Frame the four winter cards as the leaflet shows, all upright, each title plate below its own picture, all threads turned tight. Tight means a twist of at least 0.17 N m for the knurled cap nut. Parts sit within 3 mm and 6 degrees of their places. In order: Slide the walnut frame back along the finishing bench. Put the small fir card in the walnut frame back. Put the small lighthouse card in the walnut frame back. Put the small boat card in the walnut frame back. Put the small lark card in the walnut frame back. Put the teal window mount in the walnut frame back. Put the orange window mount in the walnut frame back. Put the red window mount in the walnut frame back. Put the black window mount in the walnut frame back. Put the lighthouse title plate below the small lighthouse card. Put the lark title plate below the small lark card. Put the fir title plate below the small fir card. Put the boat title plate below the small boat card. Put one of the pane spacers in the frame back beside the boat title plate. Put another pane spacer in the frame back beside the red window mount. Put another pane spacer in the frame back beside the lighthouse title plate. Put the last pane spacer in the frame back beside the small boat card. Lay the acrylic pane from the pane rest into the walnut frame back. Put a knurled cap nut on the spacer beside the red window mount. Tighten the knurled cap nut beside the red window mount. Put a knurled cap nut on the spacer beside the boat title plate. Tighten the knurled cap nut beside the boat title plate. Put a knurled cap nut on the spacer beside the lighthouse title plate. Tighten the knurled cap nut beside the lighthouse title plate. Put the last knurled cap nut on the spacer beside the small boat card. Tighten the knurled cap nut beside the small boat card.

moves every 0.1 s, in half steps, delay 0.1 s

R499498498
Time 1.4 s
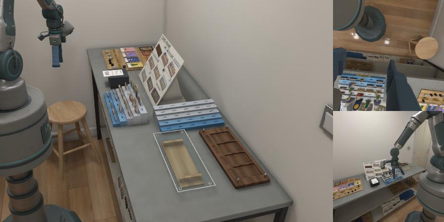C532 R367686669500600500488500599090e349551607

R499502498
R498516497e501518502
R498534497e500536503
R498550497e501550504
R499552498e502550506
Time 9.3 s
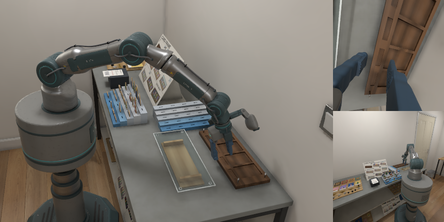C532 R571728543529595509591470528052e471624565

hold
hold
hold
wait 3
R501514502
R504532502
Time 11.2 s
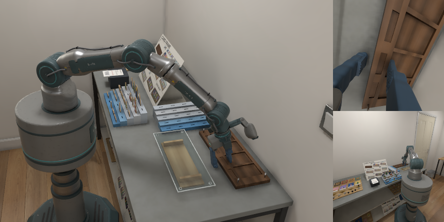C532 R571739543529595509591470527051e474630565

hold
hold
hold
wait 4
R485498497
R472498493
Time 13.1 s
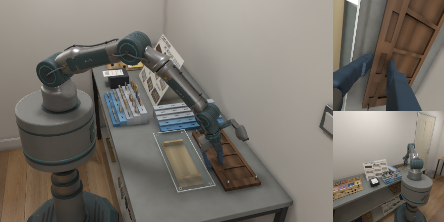C532 R562738540529595509592469526039e470622563

hold
hold
hold
R496500501498500501510
R496500501498500501507
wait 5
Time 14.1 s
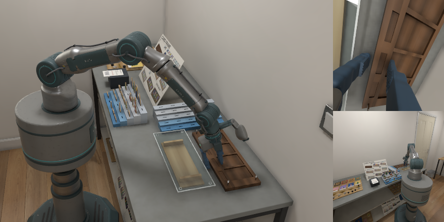C532 R562739540529595508592470526046e470622563

hold
R496494501
R498482501
R500466503
R502452503
R500454503
R498464501
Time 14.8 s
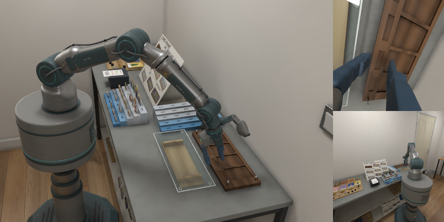C532 R562732540529595508592470526046e468619563

R498476501
R498484501
R498488501
R498492501
hold
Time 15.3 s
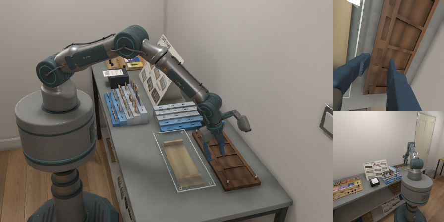C532 R562728540529595508592470526046e467616564

hold
hold
R489480516
R477462533500498500530
R457446563499492498500
R439444589497488500500
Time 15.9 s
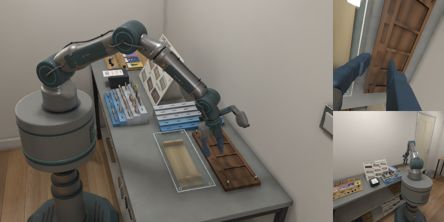C532 R560723544529595508591470527047e465612566

R430448609497484500500
R426454614497482502500
R426464614497480502500
R427466619498480501500
R427470621498480501500
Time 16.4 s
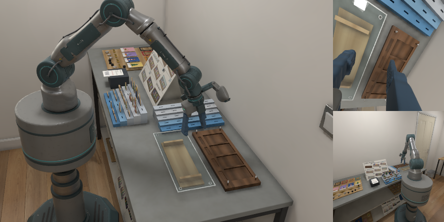C532 R542712570528595509586471541076e453591579

R427472621498480501500
R429476622497480502500
R431476621497480502500
R431478623498478501500
R433480624498478501500
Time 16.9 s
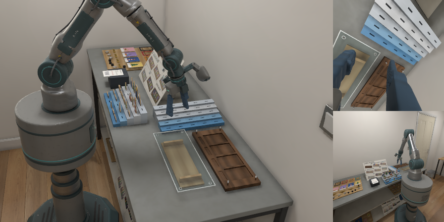C532 R524706600526596511578472556076e440579594

R435484625497478500500
R437486626497476500500
R436486627497476500500
R439488627498476501500
R441490628497476500500
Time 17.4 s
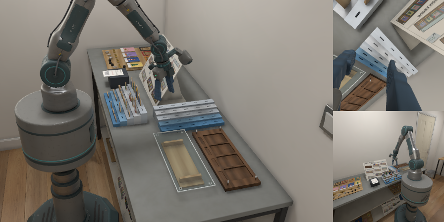C532 R508703632525596513565474571076e429572607

R444492628497474500500
R444494631499474498500
R445496630499474498500
R447498631499476498500
R449500632499474498500
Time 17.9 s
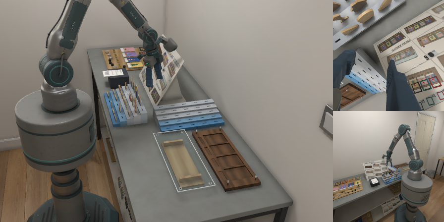C532 R493702667523596515546476585076e421572622

R451504633499474498500
R453504634499474498500
R455506632499474498500
R455508632500474497500
R456512634500474497500
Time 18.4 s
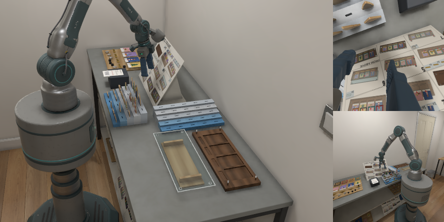C532 R482703697522596516528478593076e420575634

R458514633499476498500
R459514634499476498500
R461516633500476497500
R461520633502476496500
R461522633502476496500
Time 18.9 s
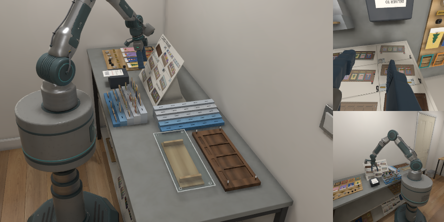C532 R471707730521596519507479598076e419585653

R461524633500476497500
R461526633500476497500
R462530632500478497500
R462532632502478496500
R464536628502480496500
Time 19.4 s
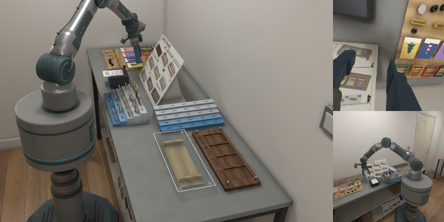C532 R461714764519596521488481597076e417602672

R464542621502482496500
R469544601502486496500
R475542579503490498500
R486534551
R492528529
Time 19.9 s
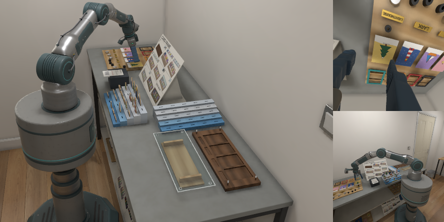C532 R453726790519595523475482595076e414631689

R495518514
R496510505
R498504501
hold
hold
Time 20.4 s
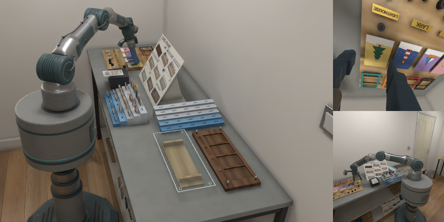C532 R453729793519595524475481595076e413636691

hold
R498496497
hold
R496496495
R498496494
R500496493
hold
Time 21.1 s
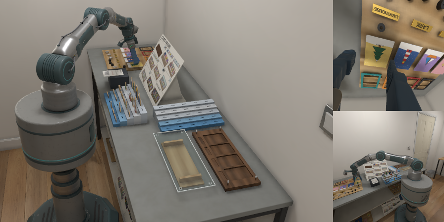C532 R453729792519595524475481595076e413635691

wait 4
R498496497
hold
hold
R500508507
R502518516
R501528514
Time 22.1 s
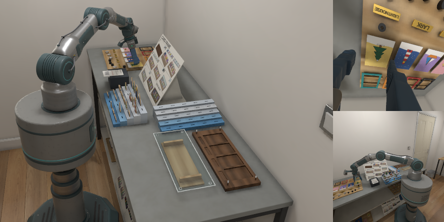C532 R453729792519595524475480595076e414636691

R500524507
R499520498
R499518496
R499514496
R501510494
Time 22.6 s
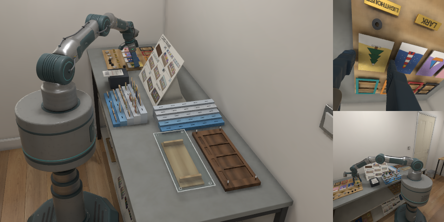C532 R453736795519595524475481595076e414644693

hold
R498498494
hold
R498496497500500500493
hold
